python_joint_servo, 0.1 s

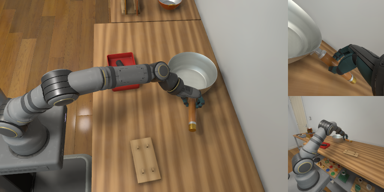R joints 13 41 34 74 107 -40 -110, 683 40 77, 22 -7 -97, 93 -30 23, 22, tips 11 21 104, 20 54 106, 6 56 105. Torso joints 467. Base. Camera 412 -473 868, 9 58 -81, 99 -11 4
arm.servo_j([0.230, 0.716, 0.589, 1.300, 1.874, -0.691, -1.923])
arm.gripper.move(0.022)
arm.move_thumb(0.011, 0.021, 0.104)
arm.move_index(0.020, 0.054, 0.106)
arm.move_middle(0.006, 0.056, 0.105)
torso.move(0.467)
base.move(0.000, 0.000, 0.000)

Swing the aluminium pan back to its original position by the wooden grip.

arm.servo_j([0.372, 0.834, 0.718, 1.169, 1.988, -0.575, -2.314])
arm.gripper.move(0.007)
arm.move_thumb(0.015, 0.043, 0.097)
arm.move_index(0.019, 0.045, 0.103)
arm.move_middle(0.005, 0.046, 0.101)
